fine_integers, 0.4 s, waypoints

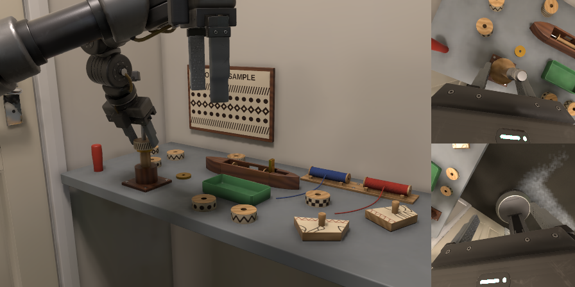R 453 61 300, 0 0 -100, 0 -100 0, 110. L 402 553 115, 33 37 -87, 75 -66 0, 51. Base. Camera 330 -474 366, 23 94 -25, 97 -24 -2
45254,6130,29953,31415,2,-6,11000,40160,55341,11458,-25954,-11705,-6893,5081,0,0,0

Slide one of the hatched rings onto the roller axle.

45240,6132,29962,31415,2,-4,11000,40222,55313,11383,-25939,-11700,-6935,6281,-30,0,6
